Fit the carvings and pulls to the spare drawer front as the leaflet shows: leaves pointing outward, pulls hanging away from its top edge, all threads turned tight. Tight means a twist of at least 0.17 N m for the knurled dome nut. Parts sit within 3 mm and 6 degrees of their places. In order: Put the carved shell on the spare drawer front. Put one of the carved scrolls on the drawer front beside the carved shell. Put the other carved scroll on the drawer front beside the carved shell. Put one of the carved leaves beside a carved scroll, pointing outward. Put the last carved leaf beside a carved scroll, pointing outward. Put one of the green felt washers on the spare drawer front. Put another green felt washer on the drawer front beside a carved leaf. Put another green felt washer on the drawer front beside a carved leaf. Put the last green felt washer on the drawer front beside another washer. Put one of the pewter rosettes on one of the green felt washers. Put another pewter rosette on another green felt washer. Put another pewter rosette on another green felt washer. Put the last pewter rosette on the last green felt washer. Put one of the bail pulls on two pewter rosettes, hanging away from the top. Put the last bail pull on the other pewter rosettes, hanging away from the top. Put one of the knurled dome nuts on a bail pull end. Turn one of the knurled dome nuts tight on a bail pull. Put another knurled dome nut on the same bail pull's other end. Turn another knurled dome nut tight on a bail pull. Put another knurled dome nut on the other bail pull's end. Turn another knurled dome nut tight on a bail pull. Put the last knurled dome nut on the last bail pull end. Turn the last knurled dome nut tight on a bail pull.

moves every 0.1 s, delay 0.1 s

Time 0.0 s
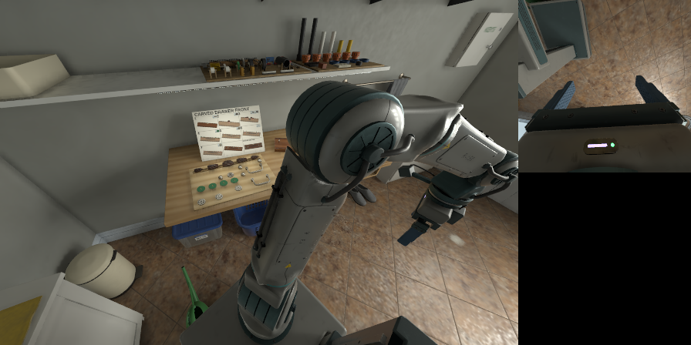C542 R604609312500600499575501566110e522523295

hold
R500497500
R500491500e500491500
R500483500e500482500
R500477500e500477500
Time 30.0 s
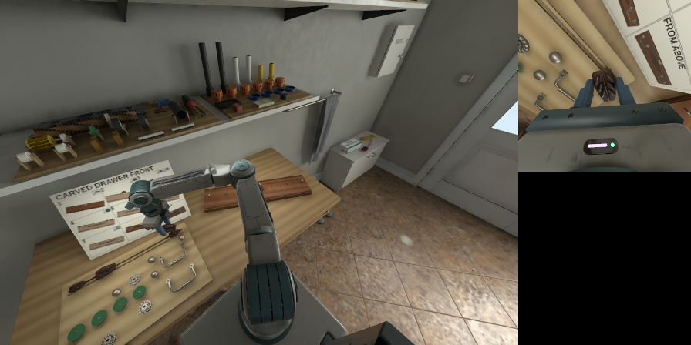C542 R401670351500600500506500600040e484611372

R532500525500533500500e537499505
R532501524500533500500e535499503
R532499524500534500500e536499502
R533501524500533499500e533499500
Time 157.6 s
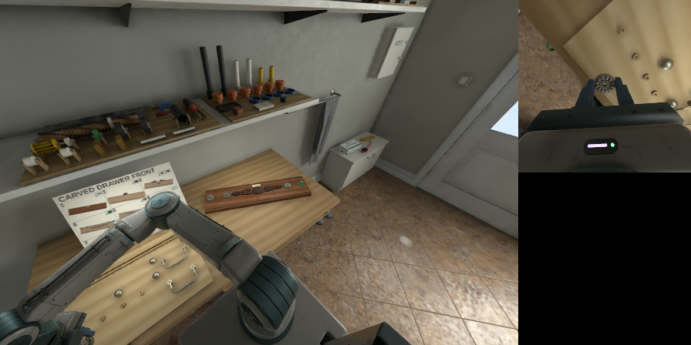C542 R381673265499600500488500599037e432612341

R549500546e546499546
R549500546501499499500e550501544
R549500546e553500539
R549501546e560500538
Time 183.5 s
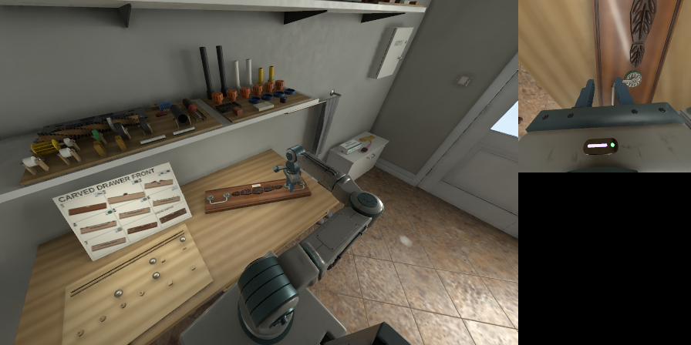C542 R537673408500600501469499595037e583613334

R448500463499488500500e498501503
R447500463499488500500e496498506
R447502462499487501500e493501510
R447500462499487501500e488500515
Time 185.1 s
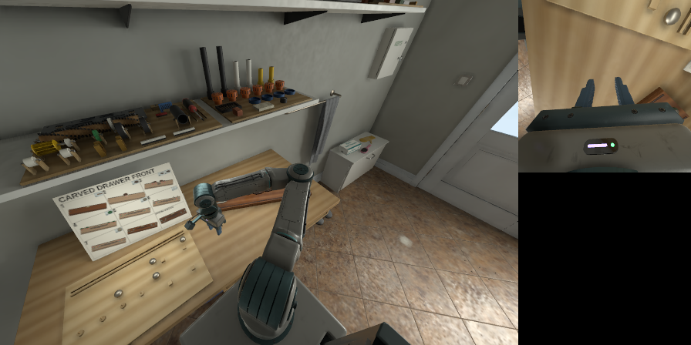C542 R447672345500600500414500550037e530612371

R448499463500488500500e429498513
R448500463499488500500e429503507
R448499463499488501500e430503501
R449501464500488501500e433501496
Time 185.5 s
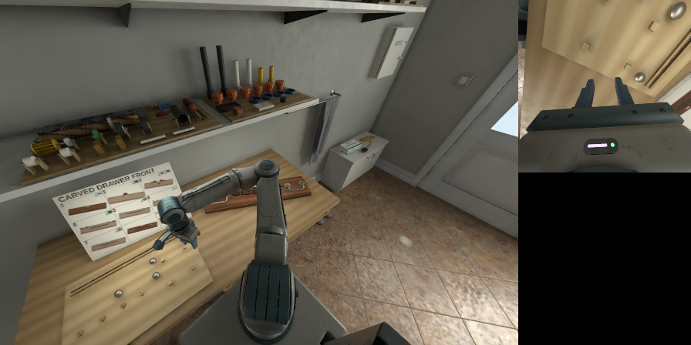C542 R427673331500600500407500536037e507612375

R453500466500489501500e438499491
R457500469500490500500e444499488
R463503473500492500500e454503488
R468506477500493501500e461506487
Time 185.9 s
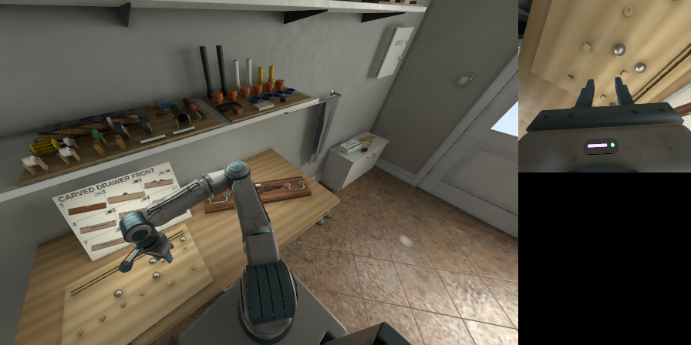C542 R406673316501600500402501520037e475612370

R476510483500495501500
R484513489
R491513494
R496511498
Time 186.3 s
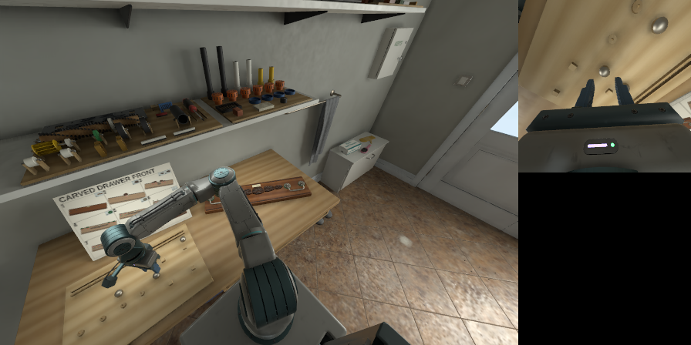C542 R398679311500600500401500515037e465616366

hold
R500501500
hold
hold
R501507499500508500500e500506500
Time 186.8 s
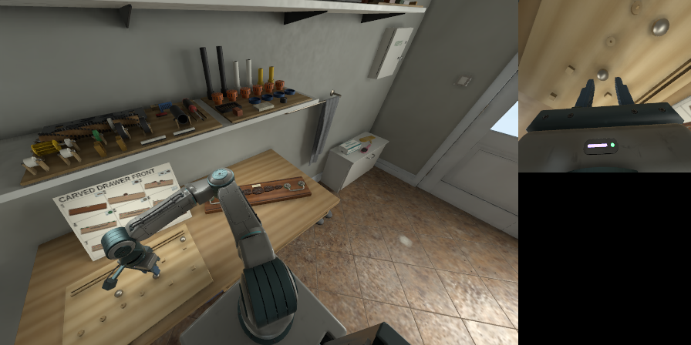C542 R398680311500600500401500515037e465616366

R503514498500516500500
R503517498500517500500
R501516499500514500500e501513500
R500514500500508500500e501512500
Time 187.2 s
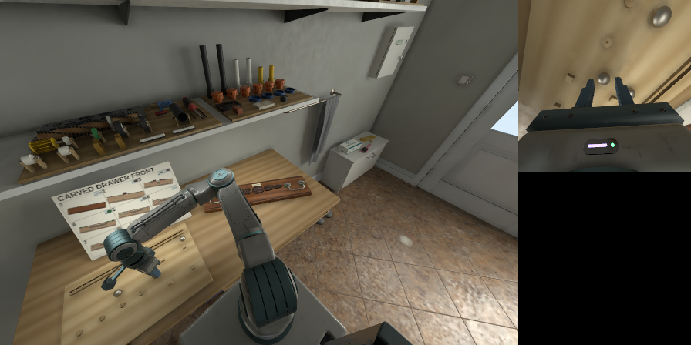C542 R398684310500600500406500534037e465619366

R500511500
hold
R500501500500500500474
hold
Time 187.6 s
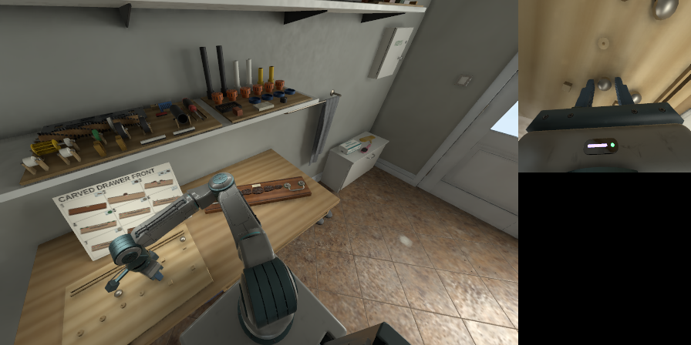C542 R398689310500600500408500539037e465622366

hold
hold
R500498500
R500492500
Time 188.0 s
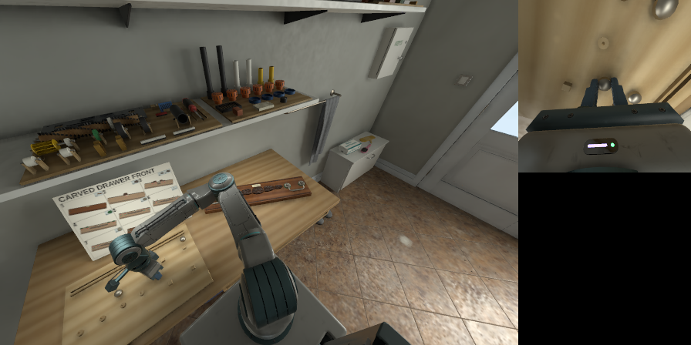C542 R398689310500600500408500539023e465622366

R500484500
R501475500500499500500e501488501
R502469504500497500500e505486503
R507471519499492500500
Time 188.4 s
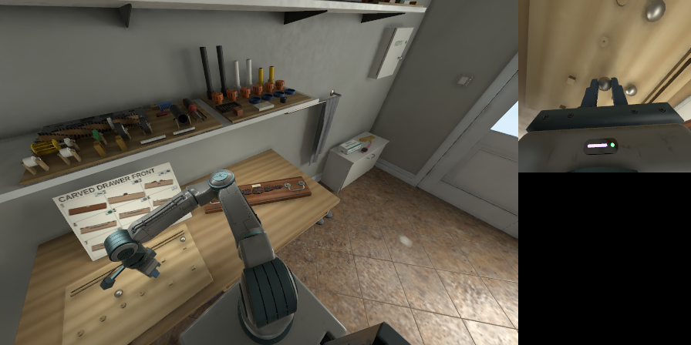C542 R399679311499600500407499537023e466617367

R514478535499486500500
R519488548500481500500e541493514
R521496554500477500500e545501513
R521500557500476500500e547501511
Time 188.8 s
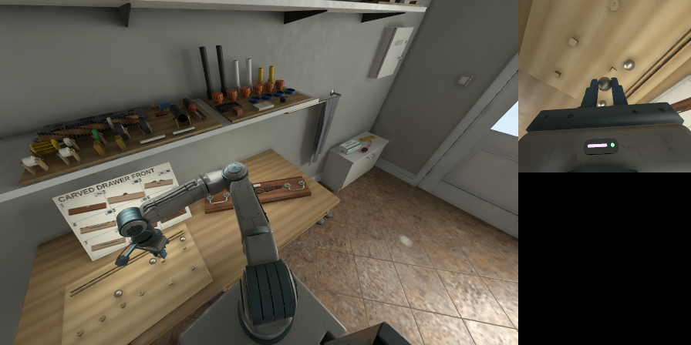C542 R406673329500600499401500511023e482613372

R522500558500476500500e544502508
R522499557501476500500e540500505
R522500557501476500500e537499503
R522501557500475500500e536503502
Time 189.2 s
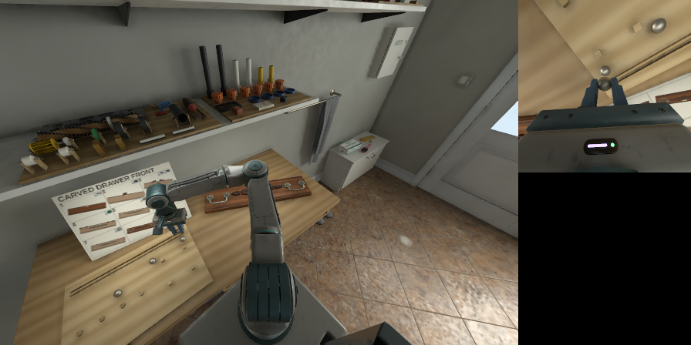C542 R415672354500600500403500476023e500612375

R522499558500475500500e532501500
R522501557500476500500e527500500
R521500555501477500500e523501498
R520499552501478501500e517500499
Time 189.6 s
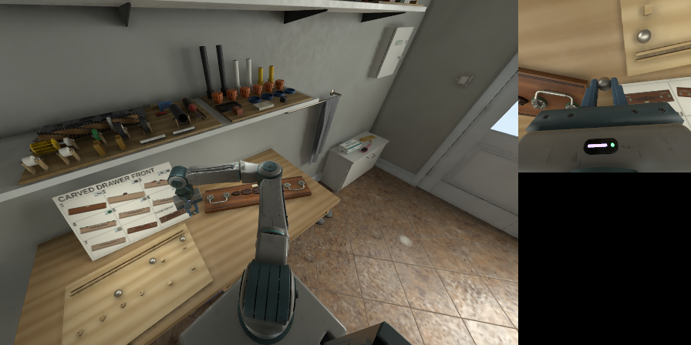C542 R425673378500600500417500444023e512614374

R519501547500479501500
R515499541500482500500
R513502535501486500500e505503500
R511501529501491500500
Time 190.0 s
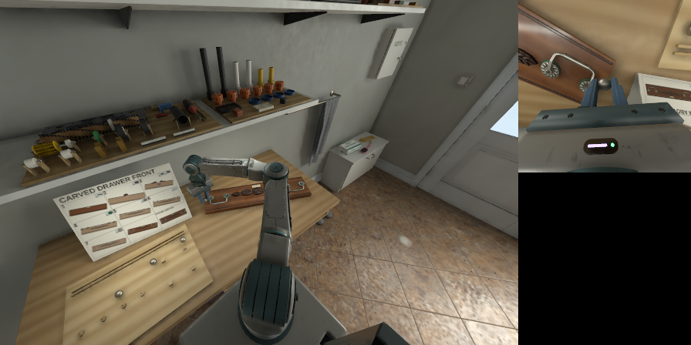C542 R432675396500600499435499424023e517616374

R510502524500495500500
R506502517
R504503511501499500500
R502502505
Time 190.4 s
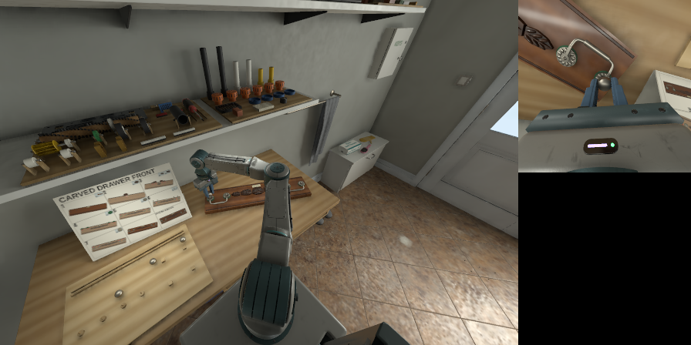C542 R435676404500600500439500421023e517616374

hold
hold
R496502502
R493503504
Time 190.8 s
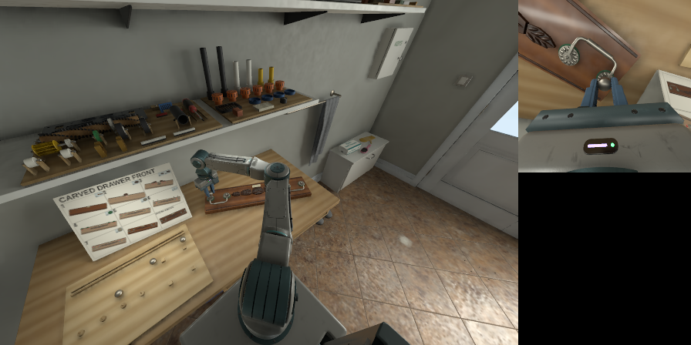C542 R435676405500600500439500421023e517616374

R493505504
R495505502
R497506501e498506500
R499506501e499507500
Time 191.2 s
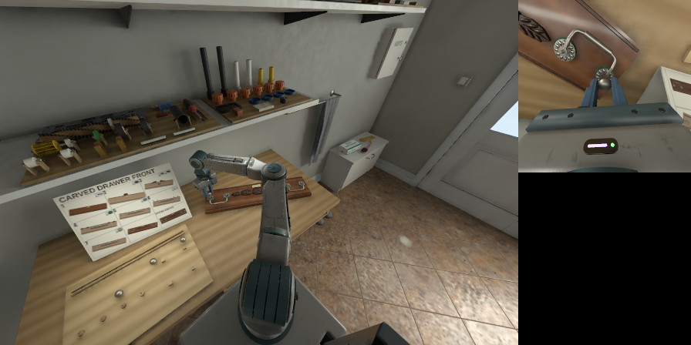C542 R433678406500600500439500421023e514616374

R500506500
R500505500
R500506499
R500504500
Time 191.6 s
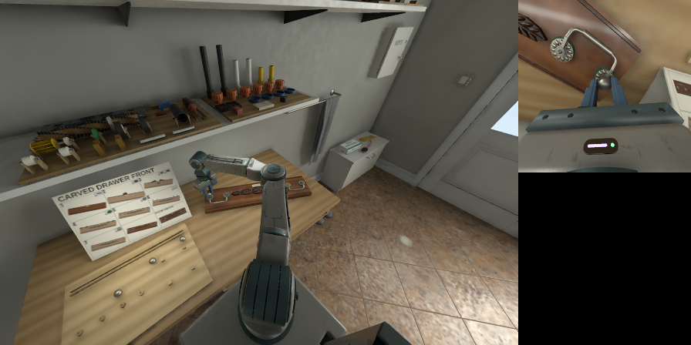C542 R433680406500600500439500421023e514617374

R500502500
R500501500500504500500
R500501500500523500500e500502500
R500501500500542500500
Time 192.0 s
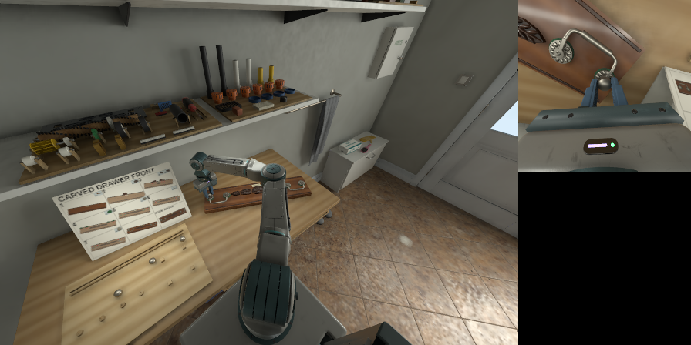C542 R433680406500600500428500430023e514618374

R500501500500552500500e500503500
R500501500500554500500
R500501500499555500500e500503500
R500501500499555499500e499502500
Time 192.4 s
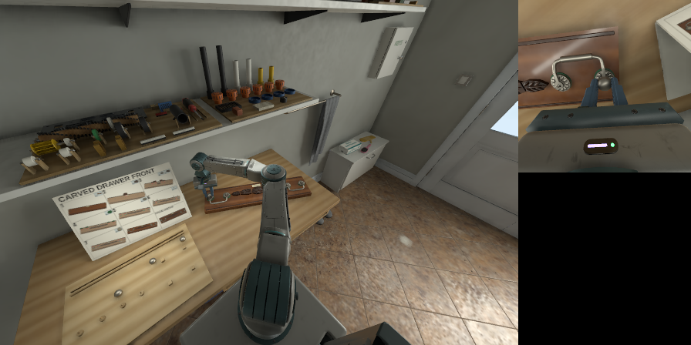C542 R433680406500600500400500501023e514618374

R500500500500555499500e499502500
R499500500500554499500
R499500500500554500500e499503500
R499500500500555500500
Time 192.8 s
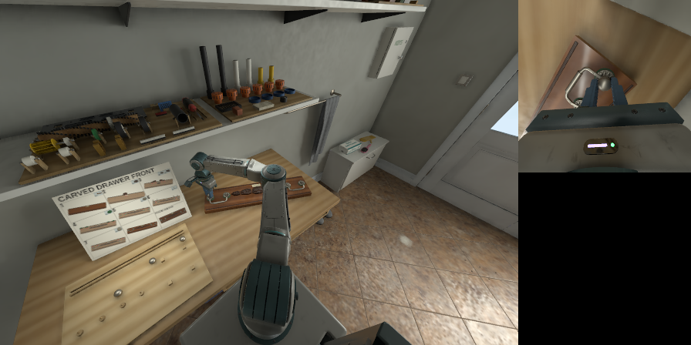C542 R433681406500600500432500573023e514619374

R500500500500555500500e500503500
R500500500500554499500
R500500500499554499500e499501500
R499500500499555500500e499503500
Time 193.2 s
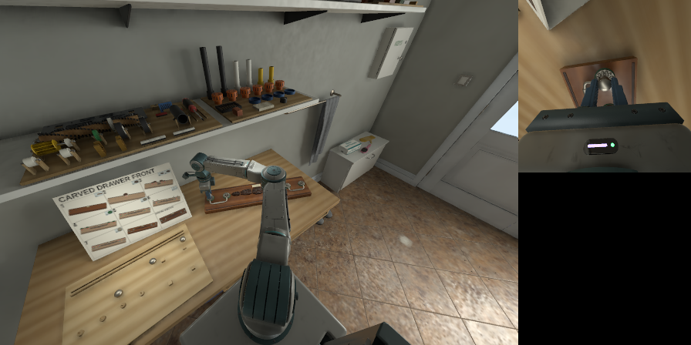C542 R433681406500600500505500600023e514620374

R499500500500555500500
R499500500500555500500e500501500
R499500500500555500500e500503500
R500500500500554500500e500504500
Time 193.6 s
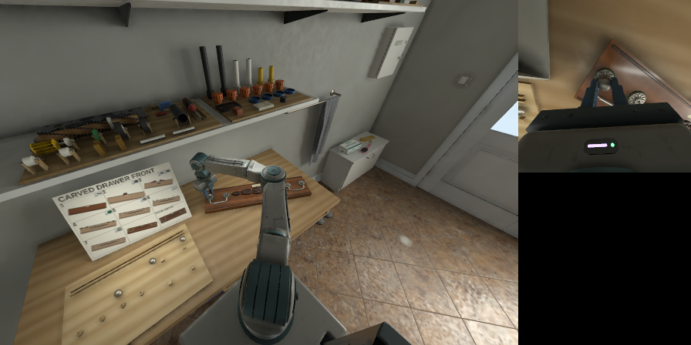C542 R433680406500600500576500565023e514620374

R500500500500554500500
R500500500500555500500e500502500
R500500500500555500500e499506500
R500500500499554499500
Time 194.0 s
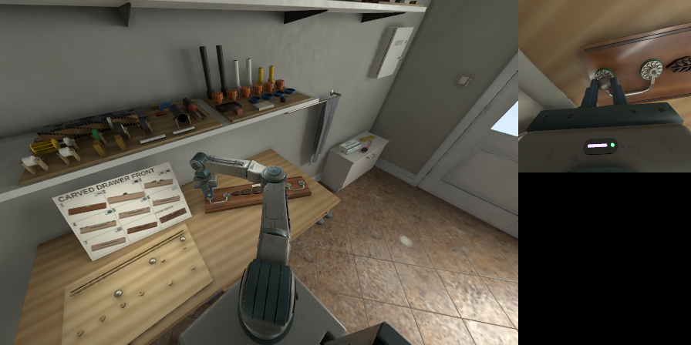C542 R433681406500600500599500490023e514622374

R500500500499554499500e498502500
R499500500500555499500
R499500500500555499500e498503500
R500500500500554500500
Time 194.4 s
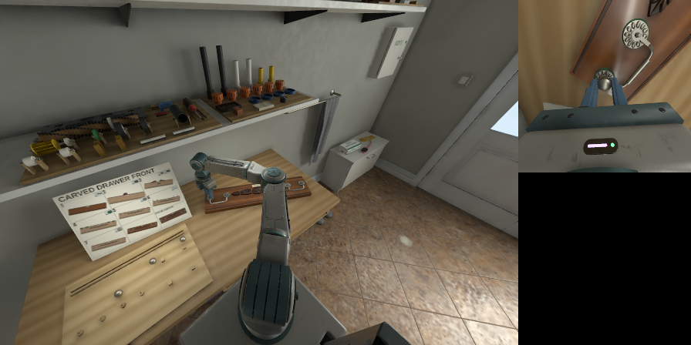C542 R433681406500600500562500421023e514622374

R500500500500554500500e500504500
R500500500500551500500
R500500500500533500500
Re499502500
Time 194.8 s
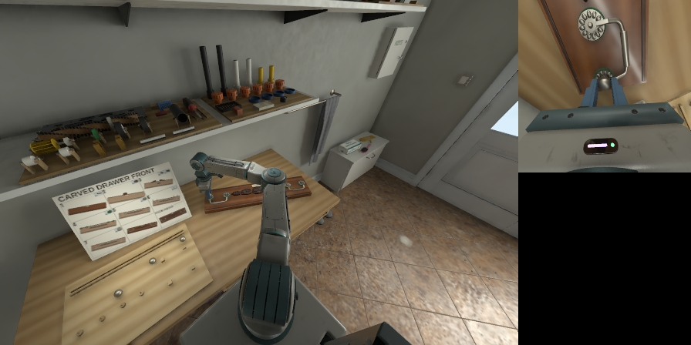C542 R433680406500600500499500400023e514622374

hold
hold
R500500500500500500510
R500500500500500500509
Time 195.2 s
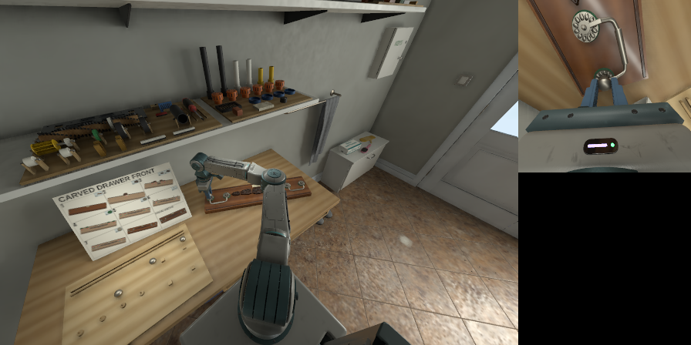C542 R433681406500600500497500400033e514624374

hold
hold
R500500500500496500500
R500500500500477500500e500500500
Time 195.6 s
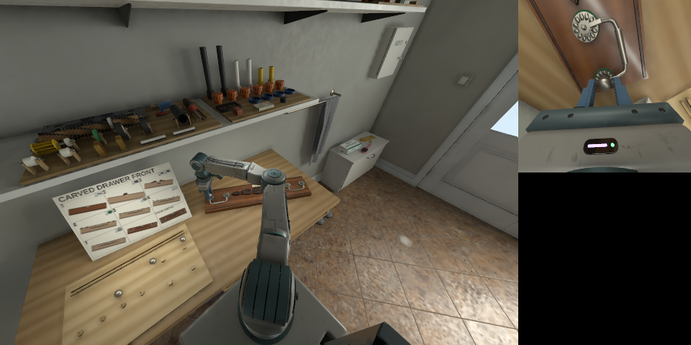C542 R433681406500600500500500400032e514623374

R500500500500457500500
R500500500500447500500e500498500
R500499500500445500500
R500500500500444501500e501499500
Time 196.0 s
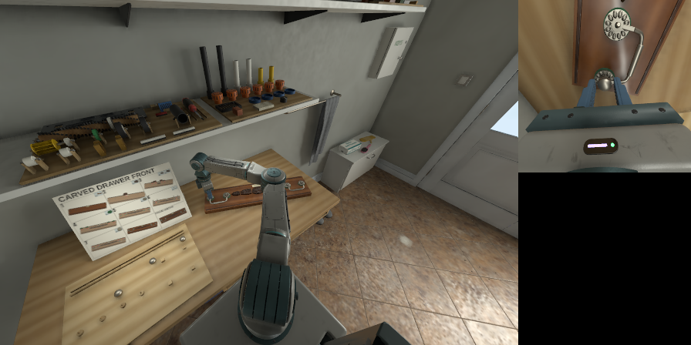C542 R433681406500600500565500424032e514622374

R500500500500444501500
R500500500500444500500e500499500
R500499500500445500500
R499500500500445500500e499500500
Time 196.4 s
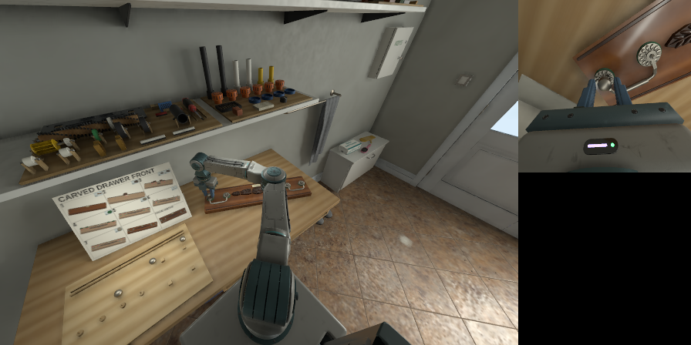C542 R433681406500600500599500486032e514621374

R500499500500444500500
R500501499500444500500e500499500
R500500500500445501500
R500500500500445500500e500499500
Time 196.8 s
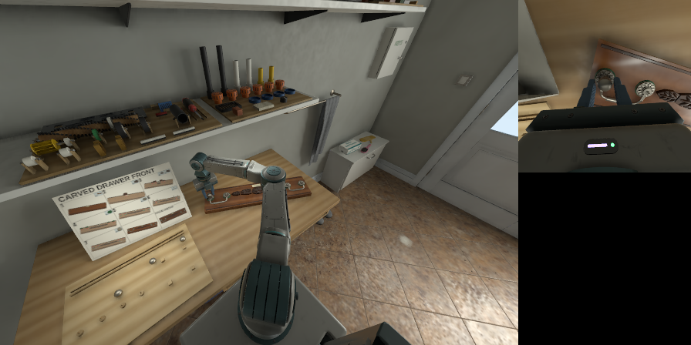C542 R432681406500600500571500570032e514620374

R500499500500444500500e499500500
R500500500500444500500
R500500500500444501500e501497500
R500500500500445501500e500502500
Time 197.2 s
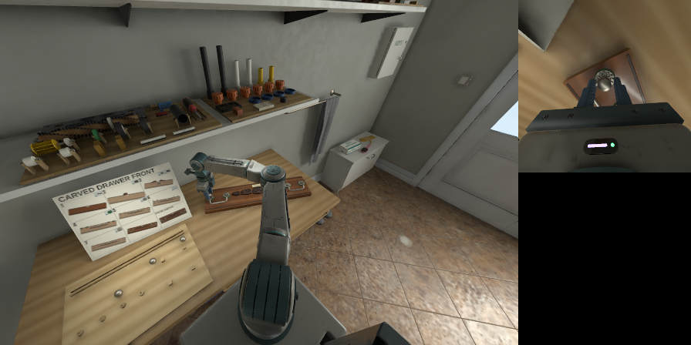C542 R433681406500600500496500600032e514619374

R500499500500445500500
R500500500500444500500e499499500
R500501500500444501500
R500500500500445501500e501499500
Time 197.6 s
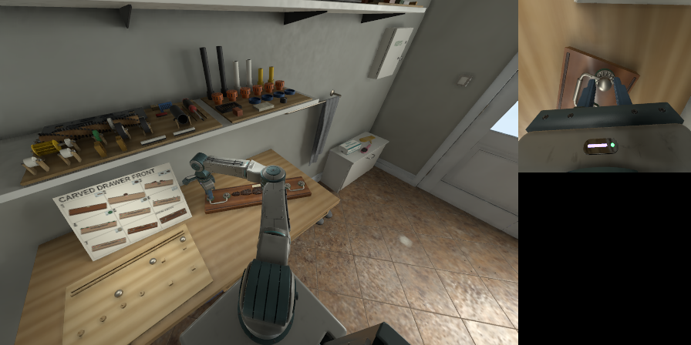C542 R433681406500600499424500565032e514620374

R500499500501445501500e501501500
R500499500501444500500
R500500500500444500500e499499500
R500500500500444500500
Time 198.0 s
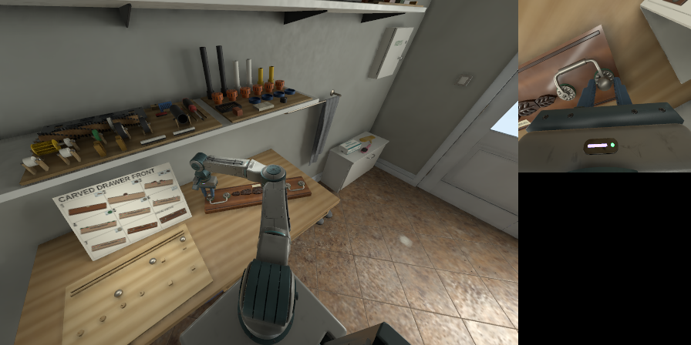C542 R432681406500600500401500489032e514619374

R500500500500445501500e501500500
R500499500500445501500e501501500
R501500500500448500500
R500500500500467500500
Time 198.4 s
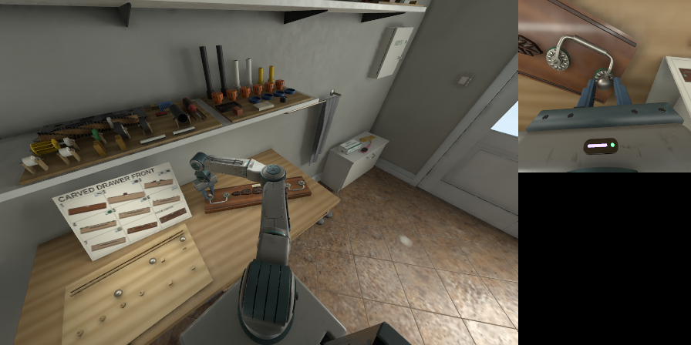C542 R432680406500600500432500427032e514618374

R500500500500488500500
hold
R500500500
R500500499500500500478
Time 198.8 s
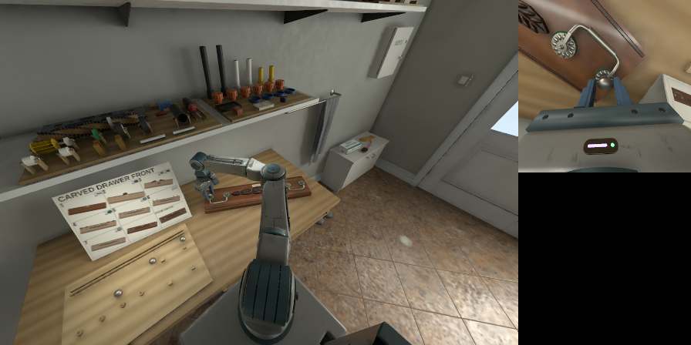C542 R433680406500600500448500415032e514617374

hold
R500500500
hold
R500500500500504500500
R500500500500523500500e500504500
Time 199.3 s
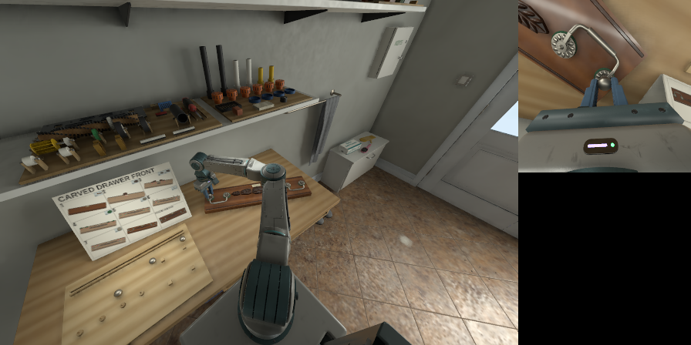C542 R433680406500600500447500415024e514617374

R500500500500544500500e500506500
R500500500500554500500
R500500500500555500500e500501500
R500500500500555500500
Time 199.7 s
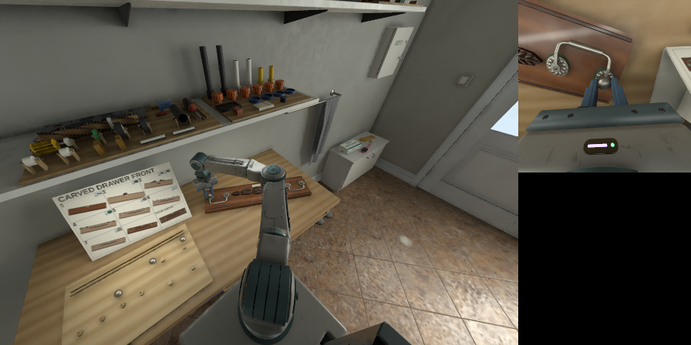C542 R433681406500600500407500462024e514619374

R500500500500556500500e500503500
R500500500500556499500
R500500500499555499500e499501500
R500500500499555499500e499501500
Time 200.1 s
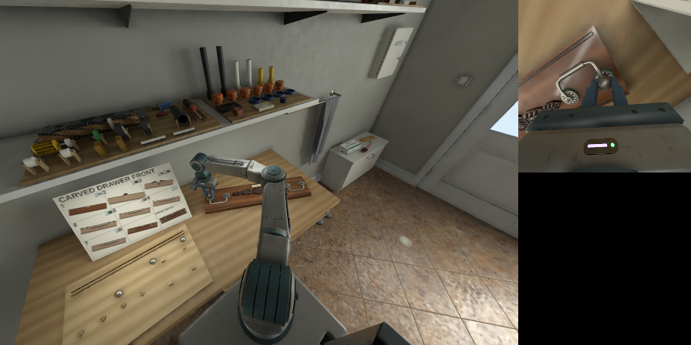C542 R433681406500600500409500542024e514619374

R500500500500556499500e499503500
R500500500500556499500
R499500500500556500500e500500500
R499500500500556500500e500502500
